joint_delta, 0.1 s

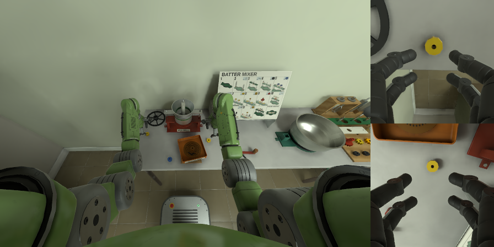R joints -3 -9 69 48 129 138 113, 518 -173 145, -1 2 -100, 95 30 0, 49, tips 19 -35 147, 18 30 147, -18 31 147, -18 -31 147. L joints 11 24 12 66 135 126 125, 575 298 62, 0 0 -100, -100 -1 0, 43, tips 19 30 147, 18 -29 147, -18 -30 147, -18 30 147. Torso joints 833. Base. Head 0 55. Camera 107 0 809, 58 0 -82, 0 -100 0

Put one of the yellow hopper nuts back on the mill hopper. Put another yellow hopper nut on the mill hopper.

R510511406548542431623481t500506499i500492498m500491498r500509498 L500500500500500500500501t500500500i500501500m500500500r500500500 B500500500 E500500
